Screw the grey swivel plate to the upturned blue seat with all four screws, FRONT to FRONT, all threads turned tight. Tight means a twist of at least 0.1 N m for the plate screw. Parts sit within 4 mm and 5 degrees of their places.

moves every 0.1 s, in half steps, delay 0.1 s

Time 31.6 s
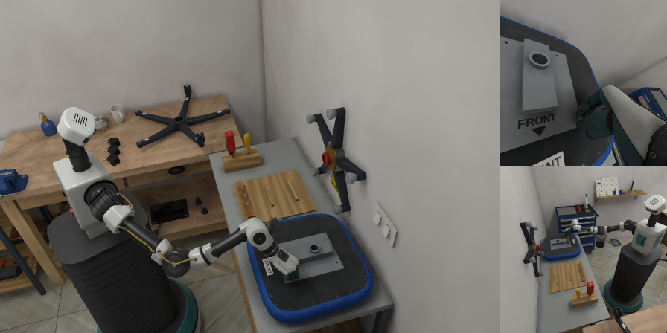C539 R513809465500600500590500457003t514537624i524555626m506555625r490541561l479540555e414787468

R499500498
hold
R498498501
R496498502
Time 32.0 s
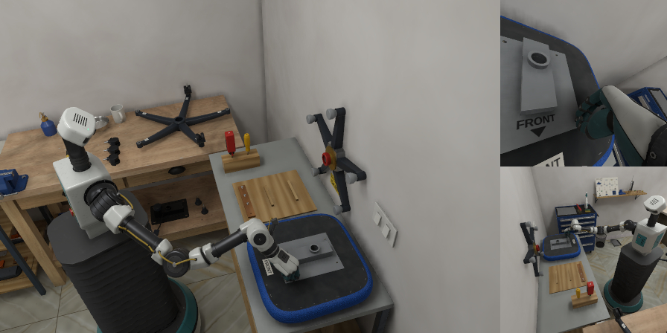C539 R513809465500600500590500457003t514537624i524555626m506555625r490541561l479540555e414787469

R496498500
R496498500
hold
R496498502
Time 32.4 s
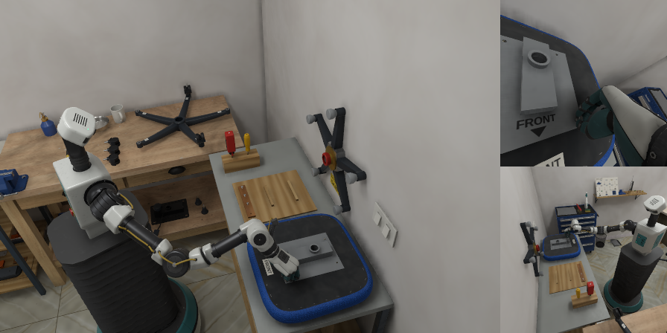C539 R513810465500600500590500457003t514537624i524555626m506555625r490541561l479540555e414787469

hold
R496498502t501503499
R496498500
R496498500
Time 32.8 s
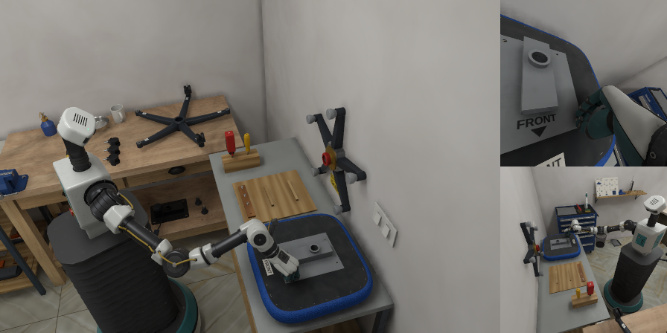C539 R513810465500600500590500457003t515537624i524555626m506555625r490541561l479540555e414787469

R497498499
hold
R496498502
R496500502
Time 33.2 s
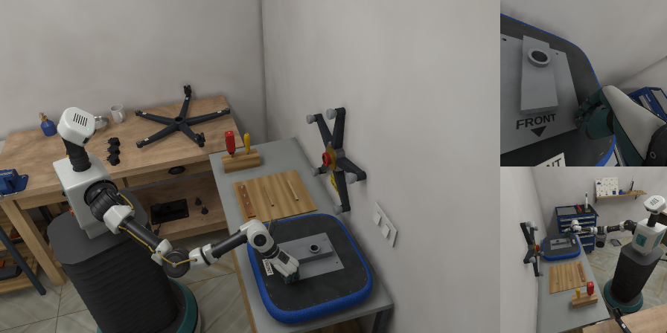C539 R513811465500600500590500457003t515537624i524555626m506555625r490541561l479540555e413787469

R496504502
hold
hold
hold
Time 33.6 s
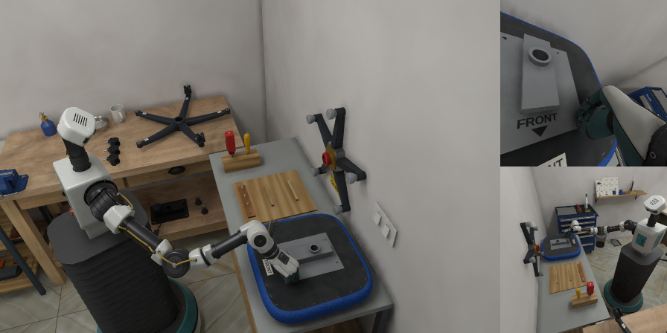C539 R513812465500600500590500457003t515537624i524555626m506555625r490541561l479540555e413788469

Rt500502499i500498499
R496494502502500499500t500501500i500499500m500499500
Rt500499500i500501500m500501500
R497492499t500497500i500504500m500504500
R496478502t500495500i500506500m500506500
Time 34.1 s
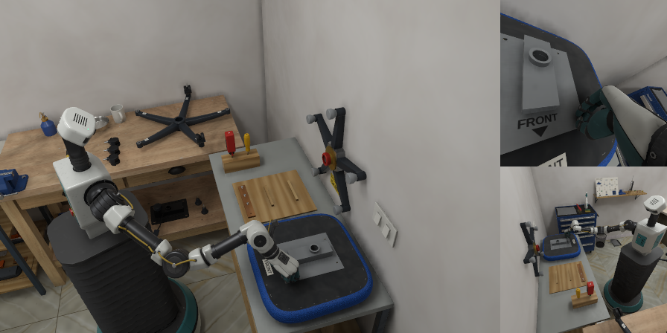C539 R513812465500600500590500457004t515536624i524555626m506555625r490541561l479540555e413787468

R488460508500498500500t500493500i500509500m500509500r500500502l500500502
R467456536500488500500t500496500i500506500m500506500l500499503
R441466567500480500500r500500502l500499504
R424478591500472500500r500500502
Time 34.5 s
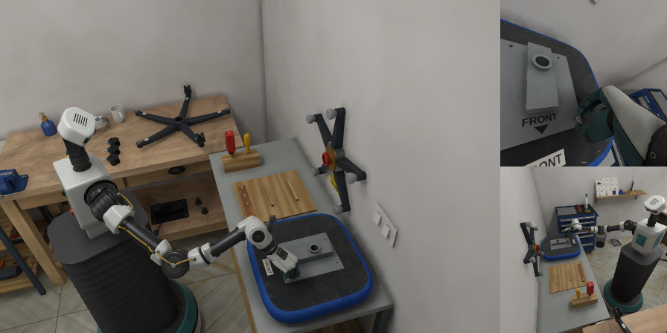C539 R511806468500600500592500460019t515529624i524564626m506563625r490541562l478540556e412786465

R420488601500470500500r500500502
R422496609501468502500r500500502
R427502616501466502500
R435504618503466501500r500499501
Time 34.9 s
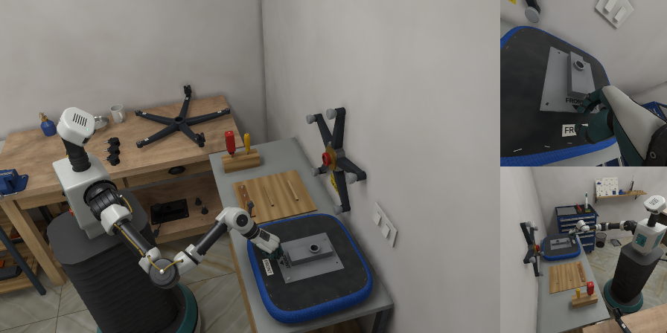C539 R495804488501600499598499479020t515529624i524564626m506564625r490541565l478539559e405782453

R441508620503468501500r500499501
R449508623501468502500
R452508626500466500500
R458510628500466500500
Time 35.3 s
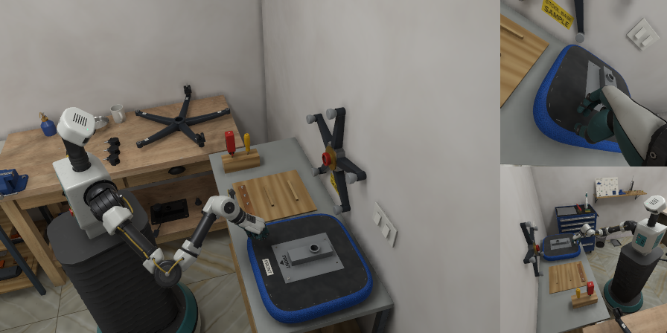C539 R483806512500600500600500503020t515529624i524564626m506564625r490540566l478539559e404798467

R464514627500468500500
R469516629500468500500
R474518629500468500500
R481520630500468500500
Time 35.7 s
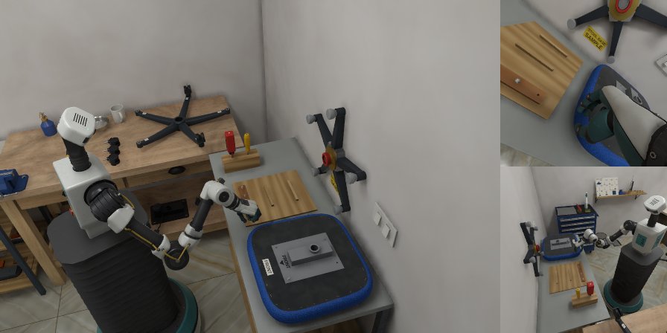C539 R476809539501600500596499526020t515529624i524564626m506564625r490540566l478539559e402814501

R486522627500468500500
R491526622500470500500
R494530614502472499500
R496532587502480499500
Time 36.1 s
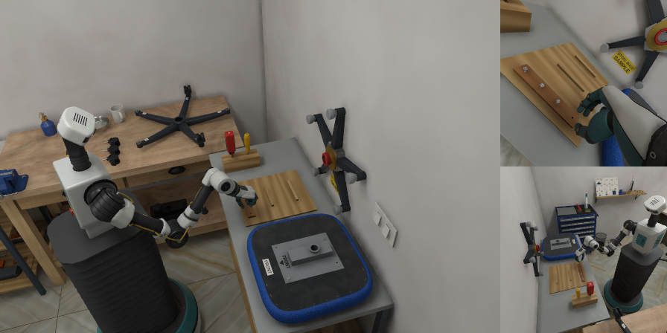C539 R473814565500600500588500548020t515529624i524564626m506564625r490540566l478539559e396815528

R499530552502488499500
R500518522500494500500
hold
hold
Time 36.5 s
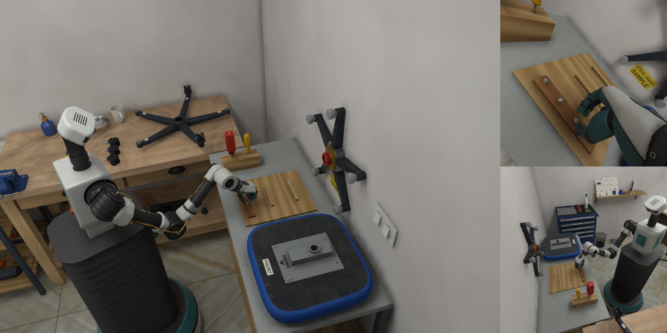C539 R473821578500600500582500557020t515529624i524564626m506564625r490540566l478539559e393814537

hold
R495504498
R496512497
R496518497
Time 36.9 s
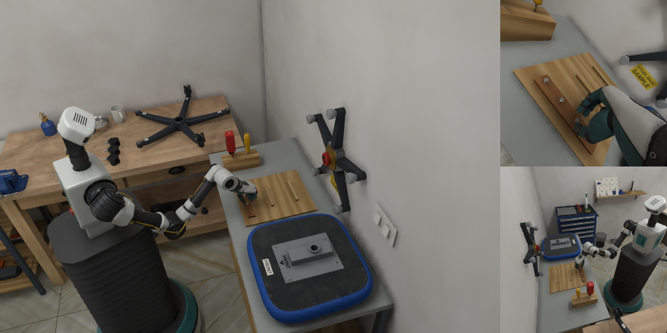C539 R473821578500600500582500557020t515529624i524564626m506564625r490540566l478539559e392814537

R497516499
R496512500
R498504501
R498500501
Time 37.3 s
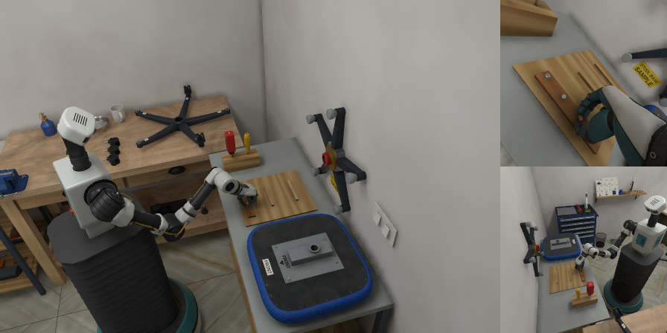C539 R473825578500600501582500557020t515529624i524564626m506564625r490540566l478539559e391815535

R498498501
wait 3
Rt500504500i500494499m500495500
hold
R496498502i500495500m500495500
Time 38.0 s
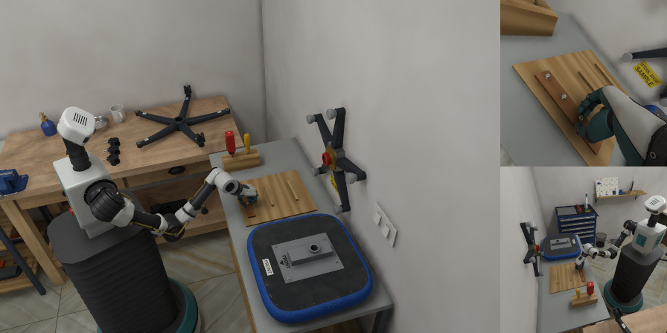C539 R473825578500600501582500557015t515531624i524561625m506562625r490540566l478539559e391815535

Rt500503500i500496500m500495500
Ri500496500m500495500
Rt500503500i500495500m500495500
Rt500503500i500496500m500495500
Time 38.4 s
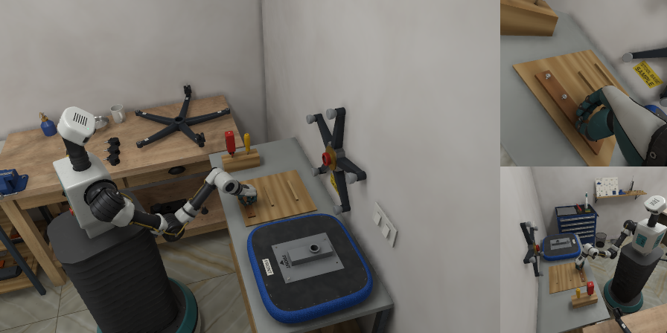C539 R473825578500600501582500557006t515534624i524556625m506555625r490540566l478539559e391816535

Rt500499500i500495500m500499500
Rt500503499i499499499m500499499
Rt500504499r500500497l501500498
Rt501506499i499499499m500497499
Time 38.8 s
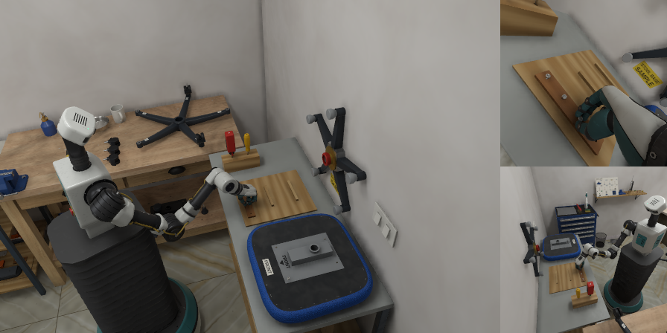C539 R473825578500600501582500557004t515534624i524554625m506554625r490540566l478539559e391815535

Rr500500497l500500497
Rr500501498
Rt500504499i499497499r500501498l500501498
hold
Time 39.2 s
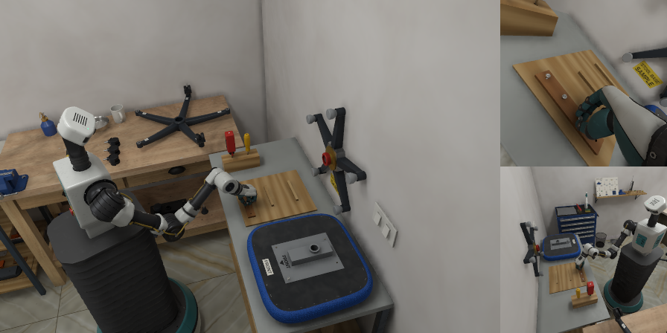C539 R473825578500600501582500557003t515536624i524555626m507554626r490541562l478539556e391816535

hold
hold
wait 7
R497498499
hold
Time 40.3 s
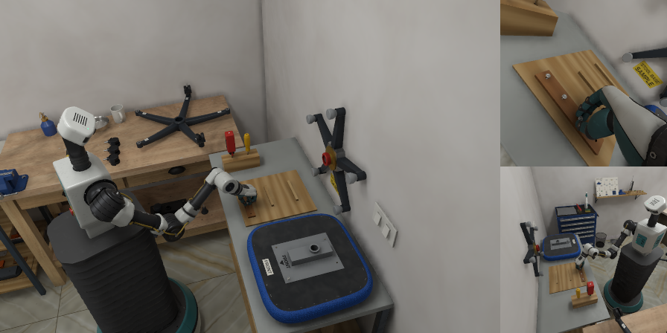C539 R473825578500600501582500557003t515536624i524555625m507554626r490541561l479540555e391815535

hold
hold
R496484502
R499470498
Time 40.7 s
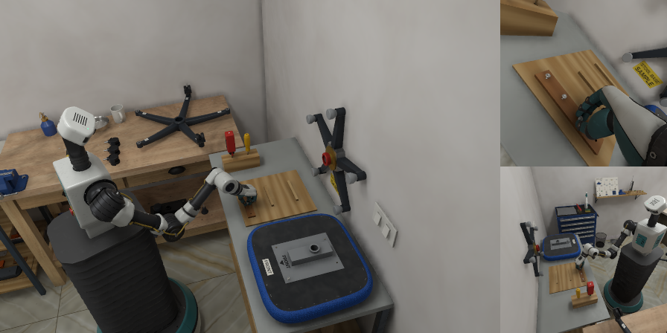C539 R473825578500600500582500557003t515536624i524555625m507554626r490541561l479540555e391816535

R503456488
R509452469
R521450438
R534452410
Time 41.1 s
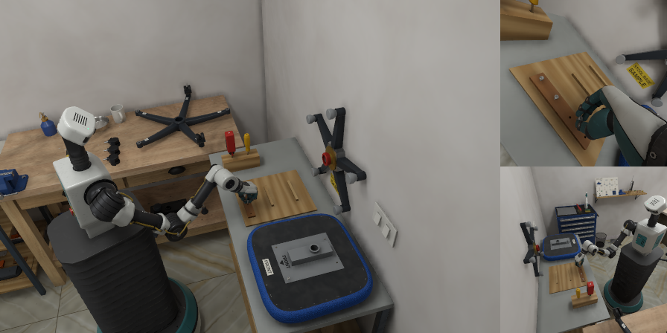C539 R475818573500600501582500557003t515536624i524554625m507553626r490541561l479540555e394814534

R540456396
R540462391
R540466391
R539470394
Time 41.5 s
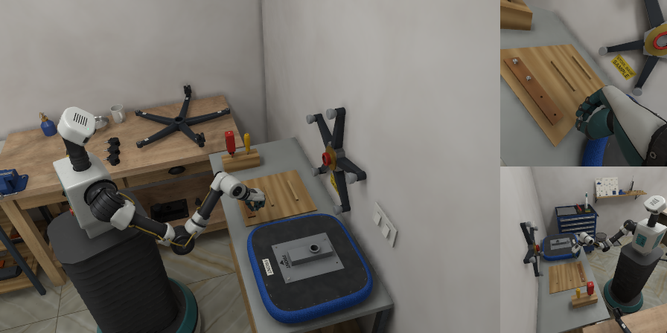C539 R483810551500600500582500557003t515536624i524554625m507553626r490541561l479540555e406810513

R540474391
R540478391
R541478389
R541482389
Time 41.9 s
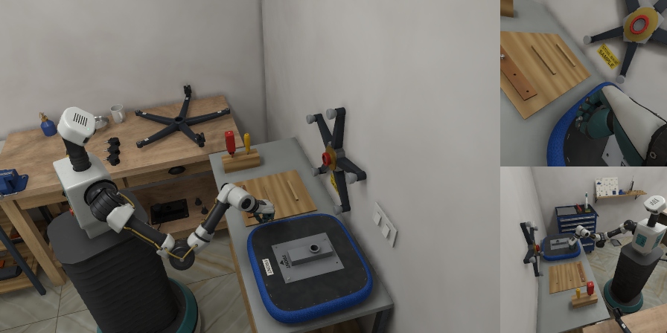C539 R493805529500600500582500557003t515536624i524554625m507553626r490541561l479540555e412801487

R540490391
R537498402
R527508427
R517514456t499504499r500500499
